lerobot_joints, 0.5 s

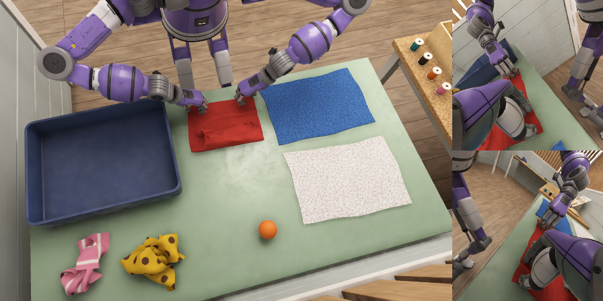R joints 101 64 -110 136 69 -36 -18, 287 -99 15, 1 0 -100, 1 100 0, 25, tips 15 26 124, 21 66 125, 4 67 125, -13 67 122. L joints 100 67 -108 135 76 -37 -27, 290 113 15, 0 0 -100, 0 100 0, 25, tips 15 -26 124, 21 -66 125, 4 -66 125, -12 -67 122. Torso joints 406. Base. Camera 883 -133 1040, -36 10 -93, 25 97 1
{"right_j1.pos": 101.3, "right_j2.pos": 64.3, "right_j3.pos": -109.8, "right_j4.pos": 136.2, "right_j5.pos": 69.0, "right_j6.pos": -36.3, "right_j7.pos": -17.8, "right_grip.pos": 26, "right_thumb_x.pos": 14.5, "right_thumb_y.pos": 26.2, "right_thumb_z.pos": 124.5, "right_index_x.pos": 20.8, "right_index_y.pos": 66.0, "right_index_z.pos": 125.1, "right_middle_x.pos": 3.9, "right_middle_y.pos": 67.1, "right_middle_z.pos": 125.4, "right_ring_x.pos": -12.8, "right_ring_y.pos": 67.1, "right_ring_z.pos": 121.6, "left_j1.pos": 100.0, "left_j2.pos": 67.0, "left_j3.pos": -107.7, "left_j4.pos": 134.6, "left_j5.pos": 76.3, "left_j6.pos": -37.0, "left_j7.pos": -26.7, "left_grip.pos": 26, "left_thumb_x.pos": 14.8, "left_thumb_y.pos": -26.0, "left_thumb_z.pos": 124.2, "left_index_x.pos": 20.8, "left_index_y.pos": -66.0, "left_index_z.pos": 124.9, "left_middle_x.pos": 4.2, "left_middle_y.pos": -66.4, "left_middle_z.pos": 125.0, "left_ring_x.pos": -12.1, "left_ring_y.pos": -67.1, "left_ring_z.pos": 121.7, "t1.pos": 406.0, "forward.pos": 0.0, "left.pos": 0.0, "turn_left.pos": 0.0}

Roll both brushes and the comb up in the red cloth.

{"right_j1.pos": 100.5, "right_j2.pos": 63.7, "right_j3.pos": -109.9, "right_j4.pos": 135.7, "right_j5.pos": 68.2, "right_j6.pos": -35.8, "right_j7.pos": -17.4, "right_grip.pos": 6, "right_thumb_x.pos": 14.5, "right_thumb_y.pos": 27.4, "right_thumb_z.pos": 124.7, "right_index_x.pos": 21.1, "right_index_y.pos": 60.4, "right_index_z.pos": 125.1, "right_middle_x.pos": 3.9, "right_middle_y.pos": 59.5, "right_middle_z.pos": 125.4, "right_ring_x.pos": -12.8, "right_ring_y.pos": 59.4, "right_ring_z.pos": 121.7, "left_j1.pos": 99.7, "left_j2.pos": 66.2, "left_j3.pos": -107.6, "left_j4.pos": 134.3, "left_j5.pos": 75.5, "left_j6.pos": -36.8, "left_j7.pos": -25.8, "left_grip.pos": 15, "left_thumb_x.pos": 14.8, "left_thumb_y.pos": -32.0, "left_thumb_z.pos": 124.5, "left_index_x.pos": 20.8, "left_index_y.pos": -61.1, "left_index_z.pos": 125.0, "left_middle_x.pos": 4.2, "left_middle_y.pos": -59.5, "left_middle_z.pos": 125.1, "left_ring_x.pos": -12.1, "left_ring_y.pos": -59.4, "left_ring_z.pos": 121.8, "t1.pos": 405.6, "forward.pos": -0.2, "left.pos": 0.0, "turn_left.pos": 0.0}
